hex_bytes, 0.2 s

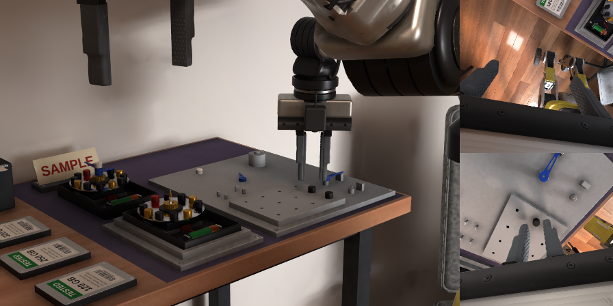R 127 366 1126, 0 100 0, 100 0 -7, 22. L -85 125 733, 0 100 0, 57 0 82, 110. Base. Camera 1266, 0 28 96, 100 1 0

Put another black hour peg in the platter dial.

7FF80982A8007FF814CCF800800800800800800000800800800
